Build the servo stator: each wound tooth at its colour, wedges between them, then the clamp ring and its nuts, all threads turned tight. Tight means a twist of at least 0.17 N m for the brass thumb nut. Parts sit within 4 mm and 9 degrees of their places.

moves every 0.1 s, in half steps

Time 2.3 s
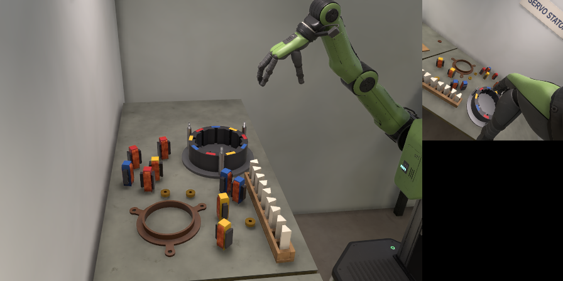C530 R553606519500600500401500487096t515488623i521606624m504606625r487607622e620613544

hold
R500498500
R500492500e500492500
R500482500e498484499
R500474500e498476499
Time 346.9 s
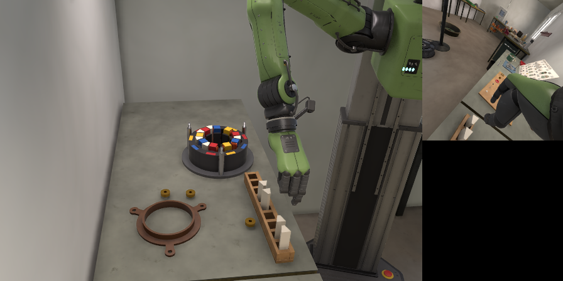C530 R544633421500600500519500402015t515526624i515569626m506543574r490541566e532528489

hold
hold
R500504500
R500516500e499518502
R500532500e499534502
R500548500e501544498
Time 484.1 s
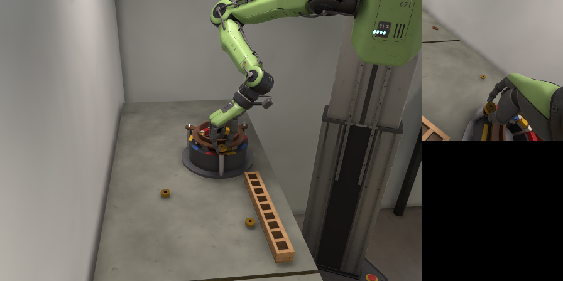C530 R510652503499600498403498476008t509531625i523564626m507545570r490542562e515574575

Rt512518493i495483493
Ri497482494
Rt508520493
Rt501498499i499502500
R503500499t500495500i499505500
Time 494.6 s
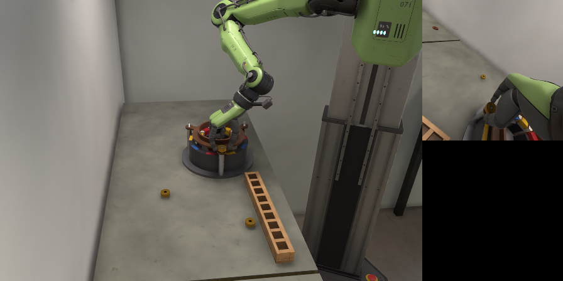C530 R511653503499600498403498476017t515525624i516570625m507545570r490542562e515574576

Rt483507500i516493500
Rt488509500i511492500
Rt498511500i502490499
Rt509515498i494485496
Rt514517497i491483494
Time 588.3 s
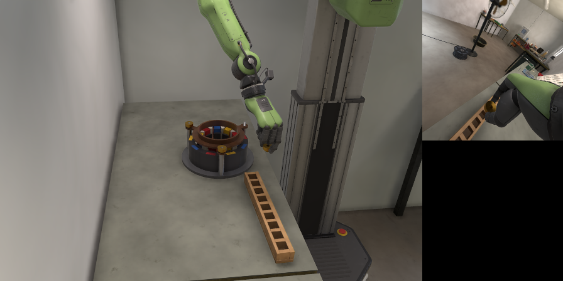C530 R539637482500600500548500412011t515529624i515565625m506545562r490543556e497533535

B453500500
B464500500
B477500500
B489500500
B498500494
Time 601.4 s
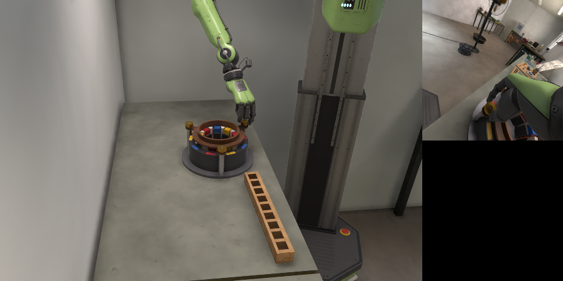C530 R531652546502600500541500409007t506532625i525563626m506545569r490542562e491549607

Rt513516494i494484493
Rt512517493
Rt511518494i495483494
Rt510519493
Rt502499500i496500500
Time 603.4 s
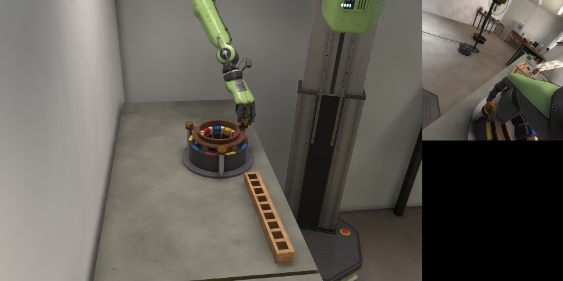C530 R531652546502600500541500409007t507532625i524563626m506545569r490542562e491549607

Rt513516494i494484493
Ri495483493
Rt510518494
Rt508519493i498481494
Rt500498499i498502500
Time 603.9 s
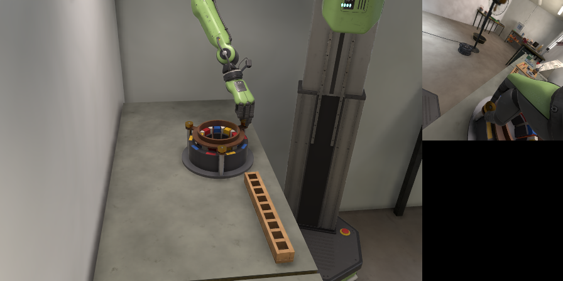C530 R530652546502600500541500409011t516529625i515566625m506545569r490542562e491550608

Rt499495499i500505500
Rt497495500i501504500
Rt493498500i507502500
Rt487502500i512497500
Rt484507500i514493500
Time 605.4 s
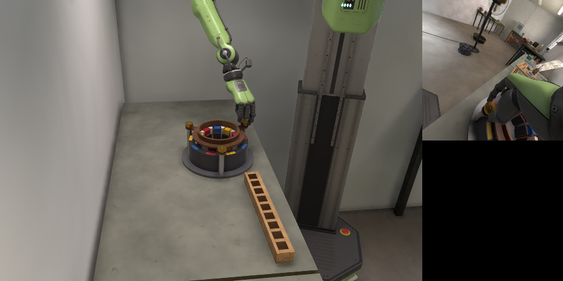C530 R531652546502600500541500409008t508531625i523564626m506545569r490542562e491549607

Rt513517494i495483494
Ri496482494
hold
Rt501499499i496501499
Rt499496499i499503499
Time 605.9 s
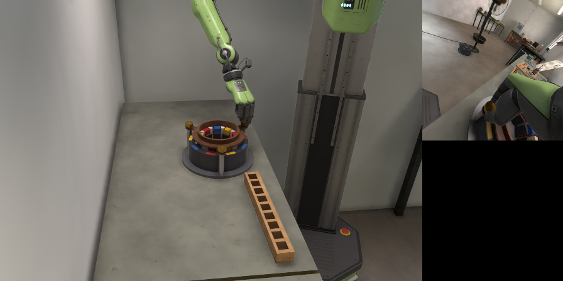C530 R530652546502600500541499409012t515528625i515567626m506545569r490542562e491550608

Rt499495499i500504499
Rt496497500i504502500
Rt490501500i510499500
Rt485505500i514495500
R500500500t486508500i513493500
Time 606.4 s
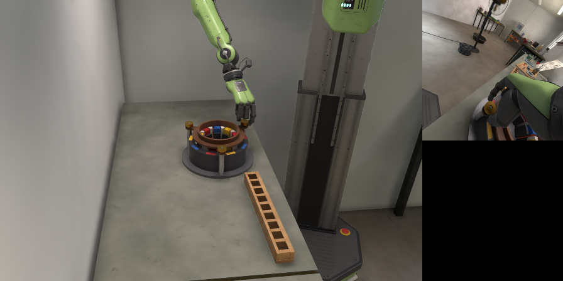C530 R531652546502600500541500409013t503528624i527567625m506545569r490542562e491550608

Rt494509500i506492500
Rt505513499i498488498
Rt512517498i492483496
Rt515511499
hold
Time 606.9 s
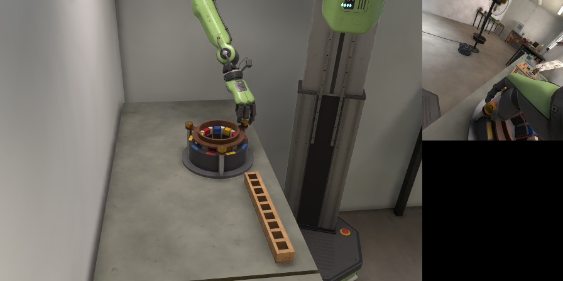C530 R531652546502600500541500409002t502535625i529560626m506545569r490542562e491550608

Rt514511498i493487495
Rt514512497i493486494
Rt514513495i493485493
Rt514515494i493485493
hold
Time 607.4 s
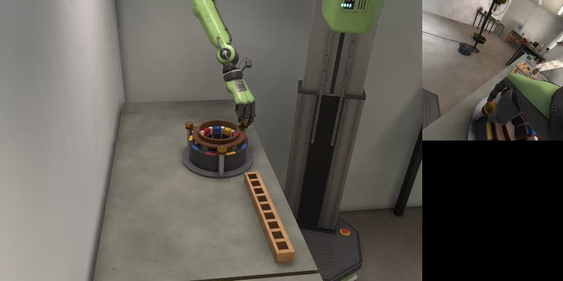C530 R530652546502600500541500409009t510531625i522565626m506545569r490542562e491550607

Rt512518494i495483494
Ri497482494
Rt502499499i495500499
Rt500497499i497502499
Rt499495499i499504499
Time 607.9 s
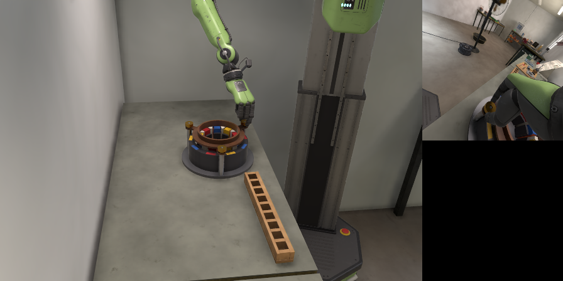C530 R531652546502600500541500409014t515527624i515568625m506545569r490542562e491550608

Rt498497500i502503500
Rt492499500i507501500
Rt487503500i513497500
Rt485507500i514493500
Rt490509500i509492500
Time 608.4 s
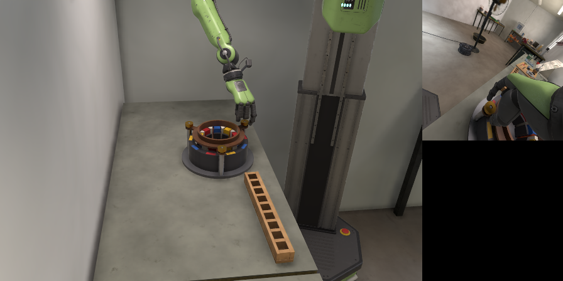C530 R530652546502600500541500409013t502528624i527567625m506545569r490542562e491550608

Rt500512500i501489499
Rt510516498i494485496
Rt514517497i492482494
Rt515510499i493486496
Rt515509498i493487495
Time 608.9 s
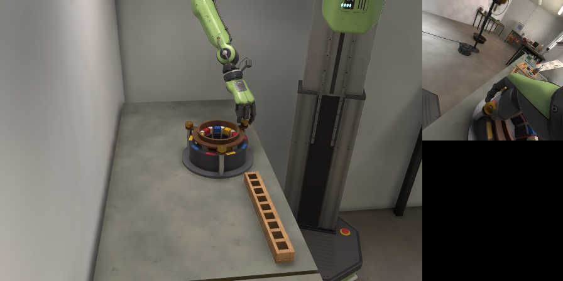C530 R531652546502600500541500409002t502536625i529561626m506545569r490542562e491550608

Rt515510497i492486494
Rt514512496i492485494
Rt513514495
Rt513516494i494484493
hold
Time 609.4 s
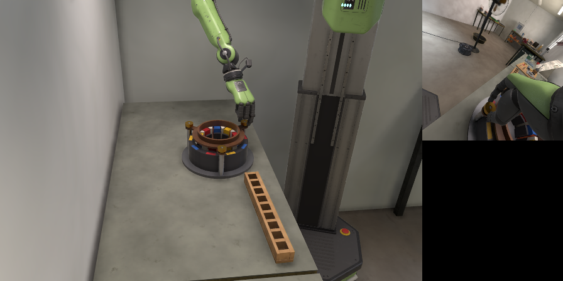C530 R531652546502600500541500409009t509530625i522565626m506545569r490542562e491550607

Rt511518493i496482493
Ri498482494
Rt501498500i497501500
Rt499495500i500504500
Rt497495500i501504500
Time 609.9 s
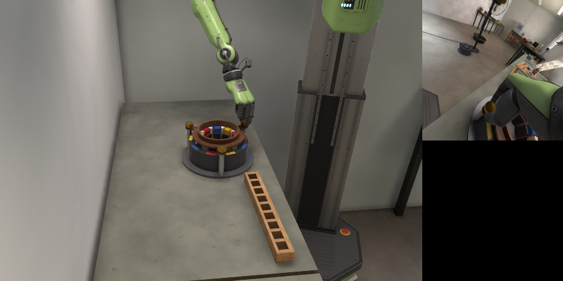C530 R530652546502600500541499409015t516527625i515569625m506545569r490542562e491550608

Rt493498500i505502500
Rt488502500i511498500
Rt485506500i514494500
Rt487508500i512493500
Rt496510499i504491499
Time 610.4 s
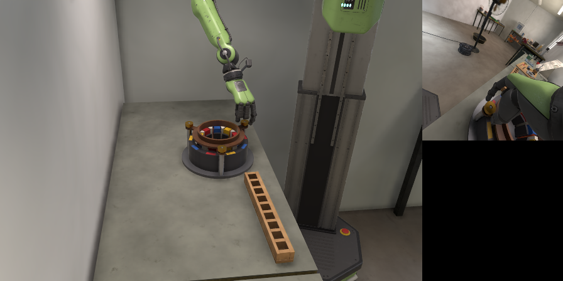C530 R531652546502600500541500409010t500529625i529565626m506545569r490542562e491550608

Rt506514498i496487497
Rt514517497i492483495
Rt515510499i492486496
hold
Rt514510498i493486495
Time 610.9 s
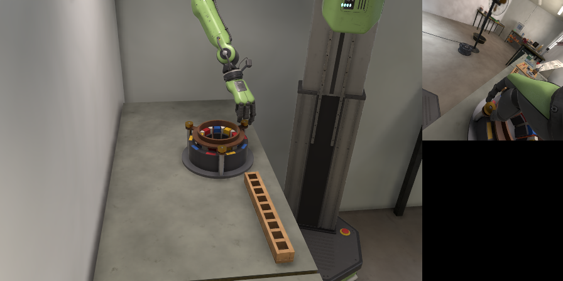C530 R531652546502600500541499409004t504534625i527562626m506545569r490542562e491549608

Rt514512497i494485494
Rt514514495i494485493
Rt514515494i494484493
Rt513517493i495483493
Ri495482494
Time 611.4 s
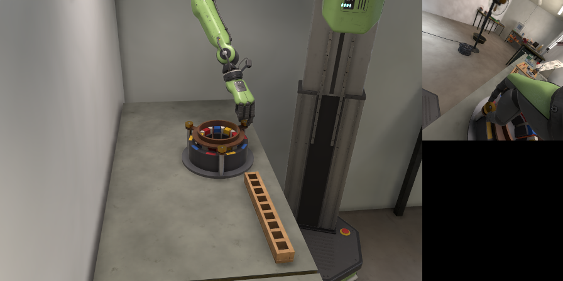C530 R530652546502600500541500409010t512530624i520565626m506545569r490542562e491550607

hold
Rt502499500i496500500
Rt499497500i499503500
Rt499495500i500504500
Rt496497499i503503499
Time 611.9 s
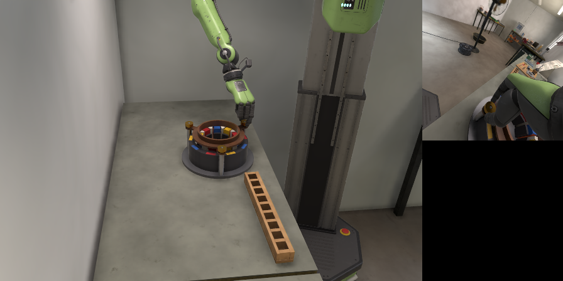C530 R531652546502600500541499409015t515527625i515569626m506545569r490542562e491550608

Rt491500499i509500499
Rt486504500i514496500
R500500500t485507500i514493500
Rt492509500i508492500
Rt502512499i499488498
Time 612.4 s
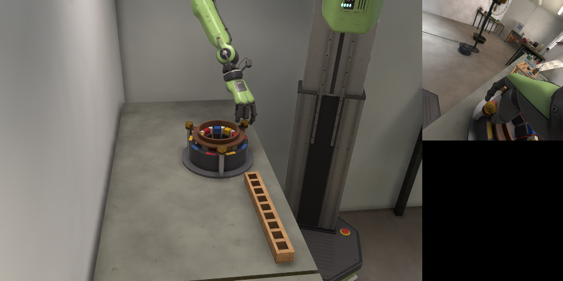C530 R530652546502600500541500409006t498533624i531563625m506545569r490542562e491550608

Rt511516498i492484496
Rt513516497i491482494
Rt515510499i493486495
Ri494487495
Rt515511497i493486494
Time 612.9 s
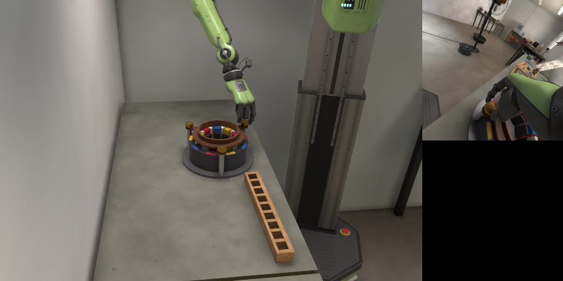C530 R531652546502600500541500409004t504534625i528562626m506545569r490542562e491550608

Rt514512496i492485494
Rt514514495
Rt513516494i494484493
Rt512517493i496483493
Rt510518493i496482493
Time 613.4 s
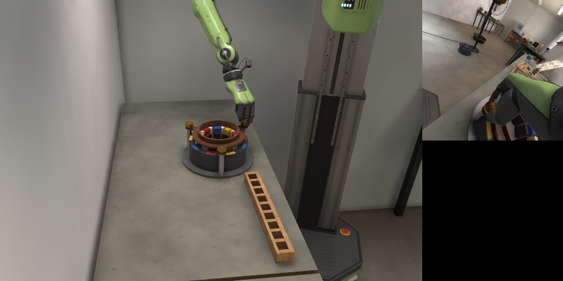C530 R530652546502600500541500409010t513530624i519566626m506545569r490542562e491550608

Rt508519493i498481494
Rt500498500i497501500
Rt498495500i500504500
Rt497495500i502504500
Rt493498500i507502500
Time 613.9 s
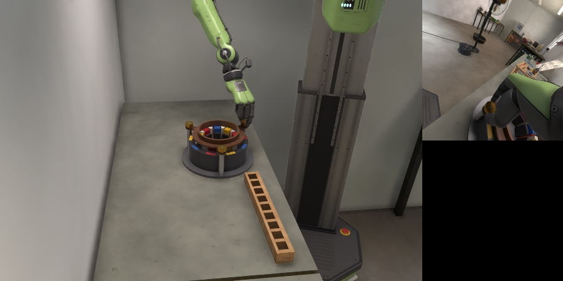C530 R530652546502600500541500409017t514526624i516570626m506545569r490542562e491550608

Rt487502500i512497500
Rt484506500i514493500
Rt488508500i510492500
Rt498511500i502490499
Rt509515498i495486496
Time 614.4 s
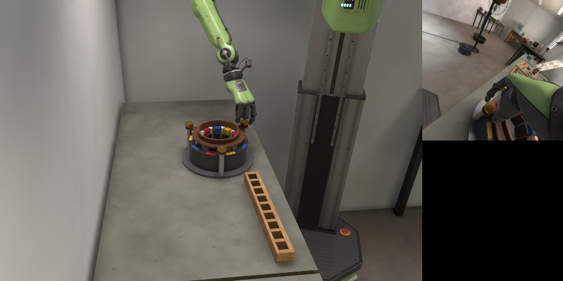C530 R530652546502600500541500409006t498532625i531562626m506545569r490542562e491550608

Rt514518497i491482494
Rt515510498i493486495
Ri493486495
Rt514510497
Rt514512496i493485494
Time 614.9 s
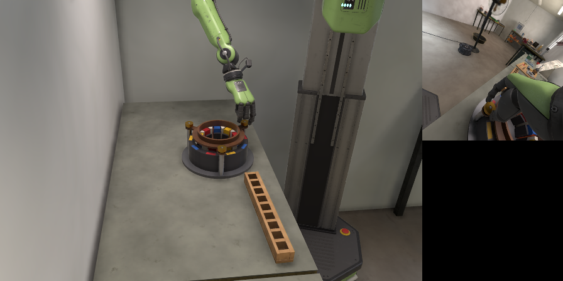C530 R530652546502600500541500409005t505533625i527562626m506545569r490542562e491550608

Rt514514495i493485493
Ri493484493
Rt513517494i494483493
Ri495482494
hold
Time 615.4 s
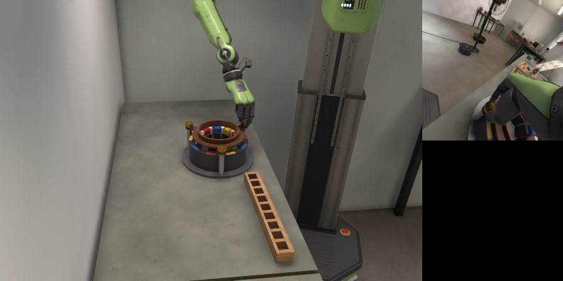C530 R530652546502600500541500409010t515530625i517566626m506545569r490542562e491550608

Rt502499499i497500499
Rt499496499i499503500
Rt498495499i500504499
Rt495497500i504502500
Rt489500500i510499500
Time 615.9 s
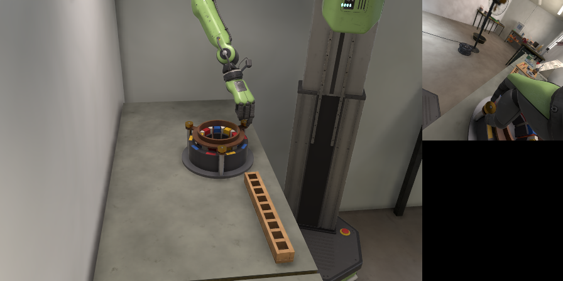C530 R530652546502600500541500409017t513525624i517570625m506545569r490542562e491550608

Rt485505500i514495500
Rt486508500i513493500
Rt494509500i506491499
Rt505513499i498488498
Rt513517497i492483495
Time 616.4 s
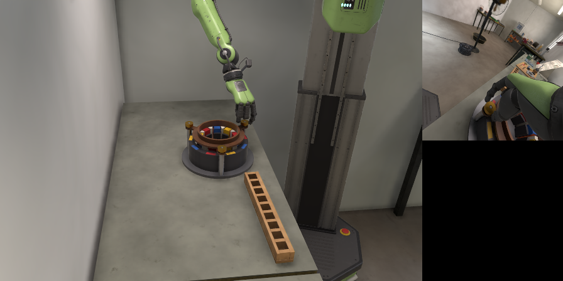C530 R531652546502600500541500409001t501536624i530560625m506545569r490542562e491550608

Rt516511499
hold
Rt514510498i493486495
Rt513512496i492486494
Rt513513496i491485494
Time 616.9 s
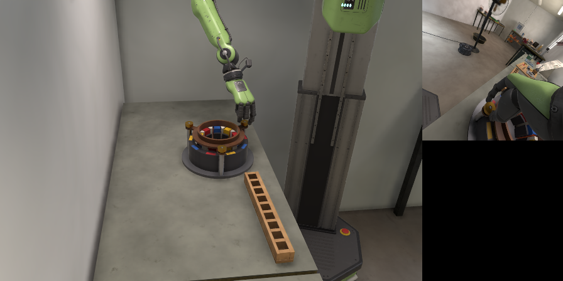C530 R531652546502600500541500409006t506533625i526563626m506545569r490542562e491549608

Rt513515495
Rt513516494i494484493
Rt512518493
Ri497482494
Rt502499499i497500500
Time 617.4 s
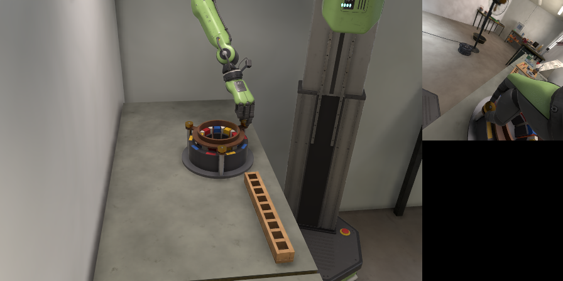C530 R530652546502600500541500409010t515530625i517566625m506545569r490542562e491550608

Rt499497500i498502500
Rt498495500i500504500
Rt497496500i502503500
Rt492499500i507500500
Rt487503500i513496500
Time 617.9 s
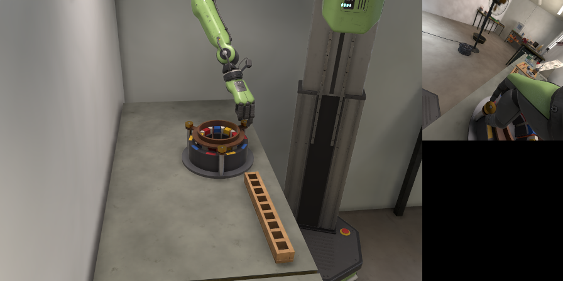C530 R530652546502600500541500409017t513525625i517570626m506545569r490542562e491550608

Rt485507500i514493500
Rt490509499i509492499
Rt500512499i501489498
Rt510516498i494485496
Rt513517497i491482494
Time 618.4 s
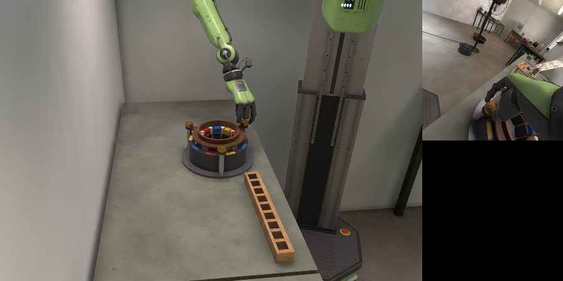C530 R531652546502600500541500409001t501536624i530560625m506545569r490542562e491550608

Rt514510499i492486496
Rt515510498i493487495
Ri493486494
Rt514512496i493485494
Rt513514495
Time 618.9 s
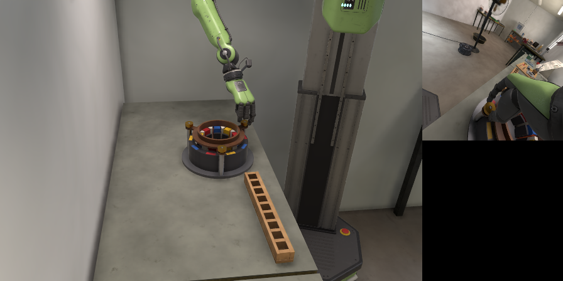C530 R531652546502600500541500409007t507532625i524564626m506545569r490542562e491550608

Rt513516494i494484493
Ri495483493
Rt511518493
Ri499481494
Rt501498499i498501500
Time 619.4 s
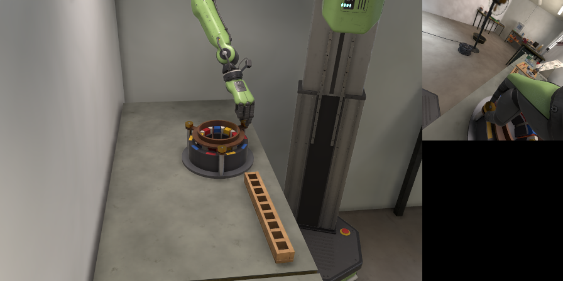C530 R530652546502600500541500409011t516530624i516566626m506545569r490542562e491550608

Rt499495500i499504500
Rt498495500
Rt494497500i505502500
Rt488501500i511498500
R500500500t484506500i514494500
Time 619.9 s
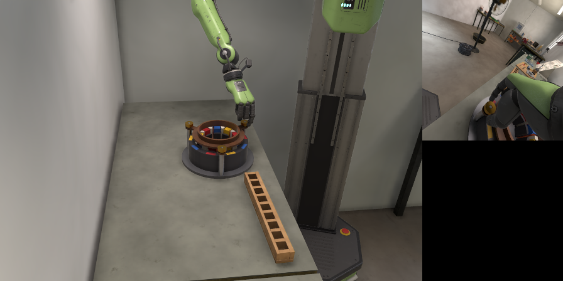C530 R530652546502600500541500409016t507525624i523569626m506545569r490542562e491550608

Rt487508500i512493500
Rt496510500i504491499
Rt507514499i496487497
Rt514517497i492483494
Rt515511498i492486495
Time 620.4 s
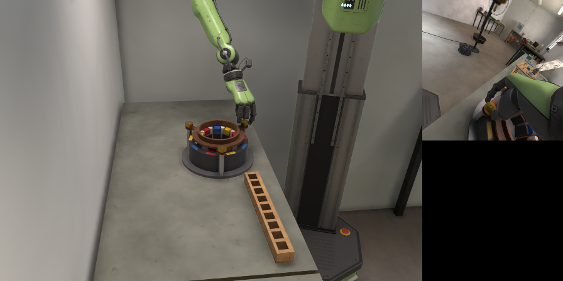C530 R531652546502600500541500409001t502537624i529561625m506545569r490542562e491550608

hold
Rt514510498
Rt513512496i494485494
Rt513514495i493485494
Rt513515494i493484493
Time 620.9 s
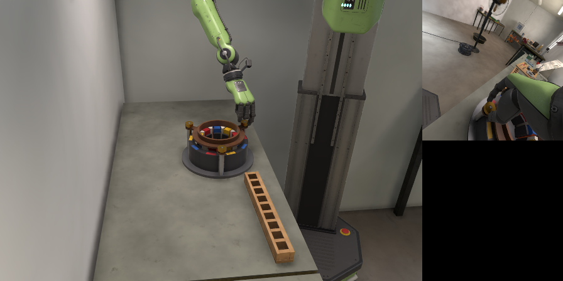C530 R530652546502600500541500409007t507532625i525564626m506545569r490542562e491550608

Rt512516494
Ri496482494
Rt508518494
Rt501499500i497500500
Rt499496500i500502500
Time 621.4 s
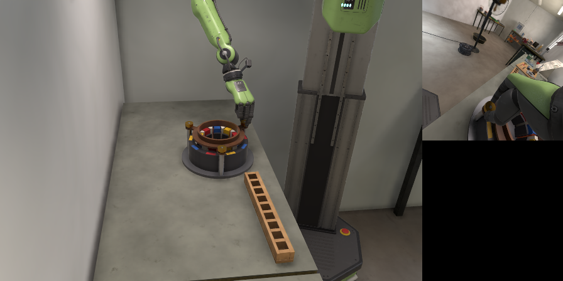C530 R530652546502600500541500409011t517530625i515567626m506545569r490542562e491550608

Rt498494500i500504500
Rt496496499i503502499
Rt490500499i508500499
Rt485505500i513496500
Rt485508500i514493500
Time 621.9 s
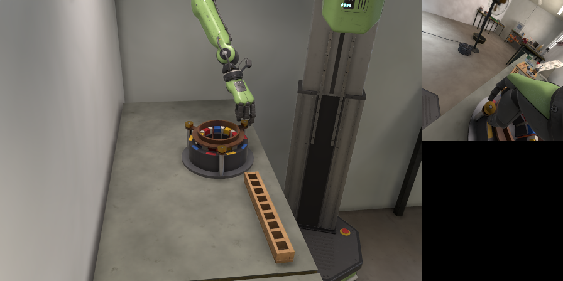C530 R530652546502600500541500409016t506526624i523569625m506545569r490542562e491550608

Rt492509500i508491500
Rt503512499i500488498
Rt512516498i493484496
Rt514516497i491482494
Rt514509499i492486496
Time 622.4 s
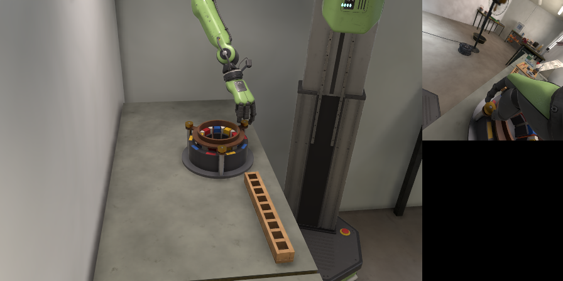C530 R531652546502600500541500409001t501537624i529560625m506545569r490542562e491550608

Rt514509498i492486495
Rt515510497i493486494
Rt514513496i493485494
Rt514515495i494484493
Rt513516494i494484493
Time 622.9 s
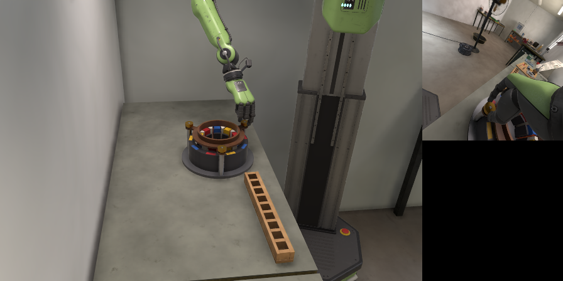C530 R531652546502600500541500409008t509531625i523564626m506545569r490542562e491550608

Ri495482493
Rt510518493
Ri499481494
Rt499498500i499501500
Rt497495500i500504500
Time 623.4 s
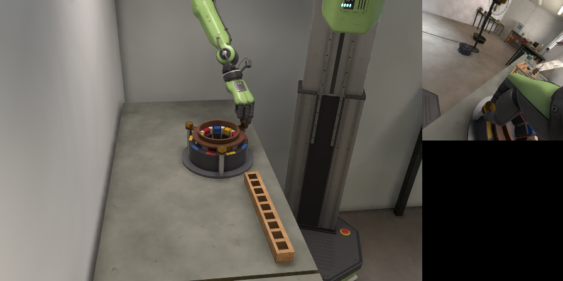C530 R530652546502600500541499409012t517529625i515567626m506545569r490542562e491550608

Rt496495500i502504500
Rt492498500i506501500
Rt487502500i512497500
Rt484506500i514493500
Rt489508499i511492499
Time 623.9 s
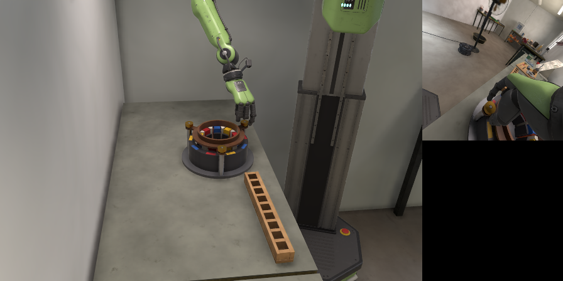C530 R530652546502600500541500409012t500528625i529566626m506545569r490542562e491550608

Rt499511499i503490498
Rt509515498i495486496
Rt513517498i491483495
Rt514510499i492486496
hold
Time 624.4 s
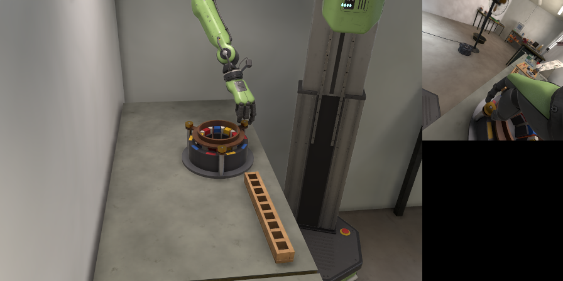C530 R531652546502600500541500409002t503535625i528561626m506545569r490542562e491550608

Rt514511498i493486495
Rt514512496i493486494
Rt514514495i493485493
Rt514515494i494484493
Rt512517494i495483494
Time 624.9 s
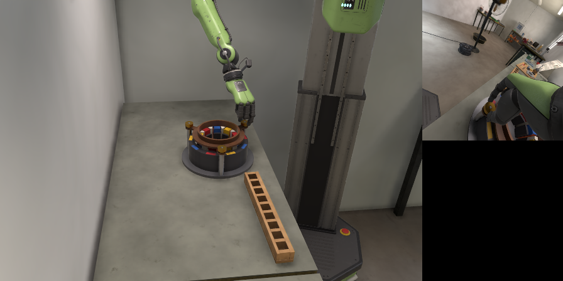C530 R530652546502600500541500409009t511531625i521565626m506545569r490542562e491550608

Ri496482494
Rt509519493
Rt501499499i497500499
Rt499496499i498503499
Rt498495500i499504500
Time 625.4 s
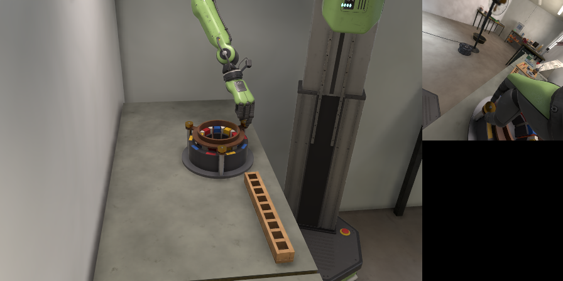C530 R530652546502600500541500409014t515527624i515569625m506545569r490542562e491550608

Rt495497500i503502500
Rt490500500i510499500
Rt485505500i514495500
Rt486508500i513492500
Rt494509500i506491500
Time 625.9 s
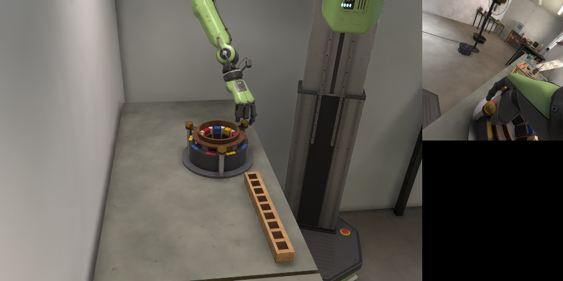C530 R530652546502600500541500409009t498530625i530565626m506545569r490542562e491550608

Rt505513499i498487498
Rt513517498i492483495
Rt516511499
hold
Rt514510498i493486495
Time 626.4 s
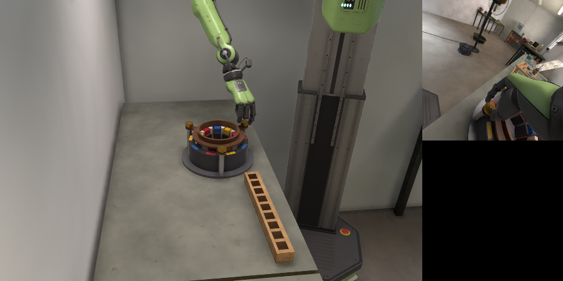C530 R530652546502600500541500409003t504534625i529561626m506545569r490542562e491550608

Rt513512496i492486494
Rt513513495i492485493
Rt513515494i493484493
Rt512516494i495483493
Rt511518494i496482494
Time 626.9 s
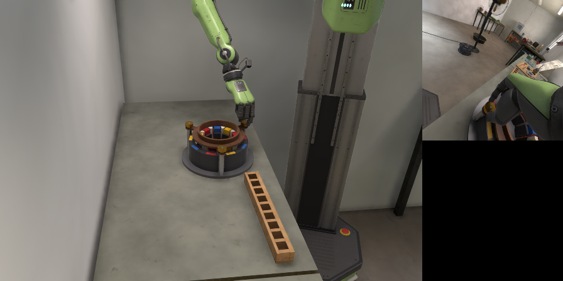C530 R530652546502600500541500409010t513530625i519566626m506545569r490542562e491550608

hold
Rt501499499i497499499
Rt499497499i499502499
Rt498495499i499504499
Rt497496500i502502500
